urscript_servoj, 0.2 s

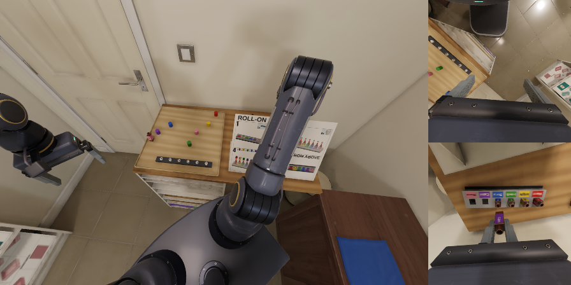R joints 46 30 -22 67 5 58 -16, 329 -699 174, 10 -11 -99, 76 65 1, 20. L joints -16 13 4 95 -20 80 25, 413 166 324, 0 0 -100, 0 100 0, 110. Torso joints 586. Base. Head -35 55. Camera 31 -43 739, 47 -33 -82, -58 -82 0
servoj([0.7997, 0.5280, -0.3829, 1.1664, 0.0868, 1.0197, -0.2710]) # right
rq_move(209) # right
servoj([-0.2744, 0.2249, 0.0695, 1.6604, -0.3494, 1.3912, 0.4295]) # left
rq_move(0) # left
set_torso([0.586])
set_base([0.000, 0.000, 0.0000])
set_head([-0.6146, 0.9615])

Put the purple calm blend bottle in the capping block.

servoj([0.8937, 0.5517, -0.3789, 1.1700, 0.1254, 0.9807, -0.3351]) # right
rq_move(255) # right
servoj([-0.2743, 0.2257, 0.0693, 1.6597, -0.3499, 1.3912, 0.4295]) # left
